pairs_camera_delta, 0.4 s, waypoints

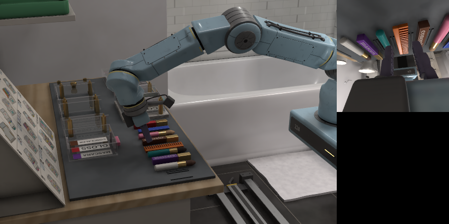R -57 71 1374, 31 84 44, -27 -37 89, 32. Base. Camera 665, -1 -92 -39

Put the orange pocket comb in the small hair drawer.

position x=+0 y=+22 z=+11 rotation rx=+0.0 ry=+0.1 rz=+0.1
